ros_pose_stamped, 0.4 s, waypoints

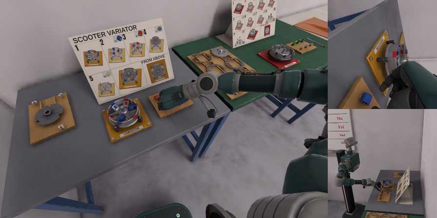R 507 -129 66, 58 14 -80, -23 97 0, 17, tips 15 24 124, 15 69 125, 6 43 74, -10 40 66, -21 39 59. Base. Camera 125 -24 555, 59 -15 -80, -25 -97 0
pose: {position: {x: 0.5072, y: -0.1292, z: 0.0660}, orientation: {x: -0.112, y: 0.943, z: 0.037, w: 0.311}}
gripper: {position: 0.0172}
thumb: {thumb_x: 0.0152, thumb_y: 0.0241, thumb_z: 0.1243}
index: {index_x: 0.0153, index_y: 0.0694, index_z: 0.1250}
middle: {middle_x: 0.0064, middle_y: 0.0433, middle_z: 0.0741}
ring: {ring_x: -0.0098, ring_y: 0.0400, ring_z: 0.0662}
little: {little_x: -0.0213, little_y: 0.0392, little_z: 0.0594}
base: {forward: 0.0000, left: 0.0000, turn_left: 0.000}

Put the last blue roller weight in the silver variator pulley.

pose: {position: {x: 0.5080, y: -0.1291, z: 0.0553}, orientation: {x: -0.112, y: 0.943, z: 0.036, w: 0.311}}
gripper: {position: 0.0173}
thumb: {thumb_x: 0.0153, thumb_y: 0.0240, thumb_z: 0.1243}
index: {index_x: 0.0152, index_y: 0.0696, index_z: 0.1250}
middle: {middle_x: 0.0064, middle_y: 0.0435, middle_z: 0.0734}
ring: {ring_x: -0.0099, ring_y: 0.0401, ring_z: 0.0662}
little: {little_x: -0.0211, little_y: 0.0391, little_z: 0.0592}
base: {forward: 0.0001, left: 0.0001, turn_left: 0.000}
